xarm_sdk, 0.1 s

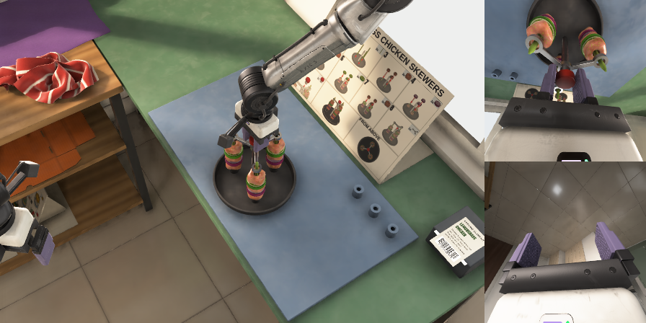R 598 19 395, 0 0 -100, 0 100 0, 94. L 185 373 197, 0 0 -100, -72 -69 0, 30. Base. Camera 917 436 1219, -54 -7 -84, -13 99 0
right.set_servo_cartesian([597.8, 19.4, 395.5, 180.0, 0.0, -180.0])
right.set_gripper_position(850)
left.set_servo_cartesian([184.8, 372.7, 196.8, 179.7, 0.0, -46.0])
left.set_gripper_position(274)
base.move(0.0, 0.0, 0.0)

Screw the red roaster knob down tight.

right.set_servo_cartesian([597.6, 19.5, 395.8, 180.0, 0.0, -180.0])
left.set_servo_cartesian([184.7, 373.0, 197.0, 179.7, 0.0, -46.5])
left.set_gripper_position(419)
